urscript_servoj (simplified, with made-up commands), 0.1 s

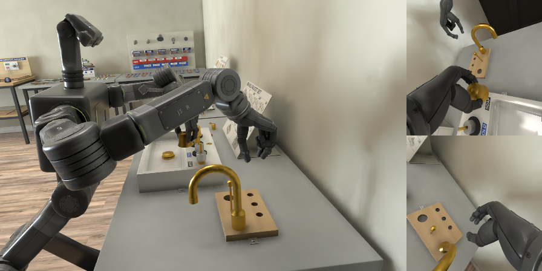R joints 108 65 -86 93 93 -68 5, 544 -338 221, 0 1 -100, 92 39 1, 27, tips 15 26 125, 24 68 126, 6 68 125, -10 41 66, -21 39 60. L joints 95 21 -72 119 72 -79 45, 374 -63 191, 0 -1 -100, -60 80 -1, 38, tips 15 -21 124, 24 -73 125, 6 -73 125, -10 -42 56, -22 -42 51. Torso joints 240. Base. Camera 367 -1003 519, 7 94 -33, 99 -10 -6
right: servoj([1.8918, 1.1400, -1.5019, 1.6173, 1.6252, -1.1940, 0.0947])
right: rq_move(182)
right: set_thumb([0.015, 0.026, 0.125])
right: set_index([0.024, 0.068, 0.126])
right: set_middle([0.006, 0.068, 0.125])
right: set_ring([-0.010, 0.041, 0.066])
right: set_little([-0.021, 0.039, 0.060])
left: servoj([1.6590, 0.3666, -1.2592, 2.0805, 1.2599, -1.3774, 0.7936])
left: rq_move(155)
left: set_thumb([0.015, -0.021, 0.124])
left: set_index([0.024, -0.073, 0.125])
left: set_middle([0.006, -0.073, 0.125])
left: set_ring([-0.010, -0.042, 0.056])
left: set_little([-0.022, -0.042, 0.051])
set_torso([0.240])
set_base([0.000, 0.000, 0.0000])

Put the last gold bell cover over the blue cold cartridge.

right: set_index([0.023, 0.068, 0.126])
right: set_middle([0.006, 0.068, 0.126])
left: servoj([1.6965, 0.4758, -1.1768, 2.0477, 1.3935, -1.4018, 0.6586])
left: rq_move(194)
left: set_thumb([0.017, -0.037, 0.121])
left: set_index([0.023, -0.065, 0.124])
left: set_middle([0.006, -0.066, 0.123])
left: set_ring([-0.010, -0.043, 0.056])
left: set_little([-0.021, -0.042, 0.051])
set_base([0.000, 0.000, 0.0005])
